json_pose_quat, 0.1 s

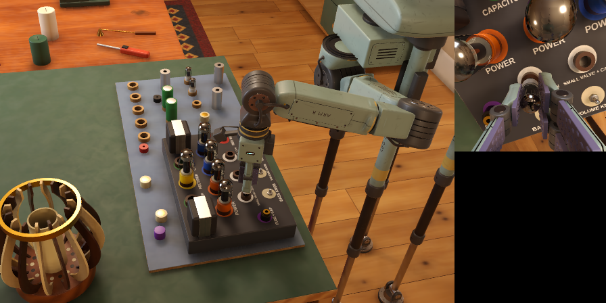R 570 293 111, 0 0 -100, -38 -92 0, 18. Base. Camera 881 1125 952, -22 -73 -65, -97 24 6
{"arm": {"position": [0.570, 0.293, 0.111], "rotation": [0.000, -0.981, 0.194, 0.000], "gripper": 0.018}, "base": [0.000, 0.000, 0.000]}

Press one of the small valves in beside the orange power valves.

{"arm": {"position": [0.570, 0.293, 0.108], "gripper": 0.000}}
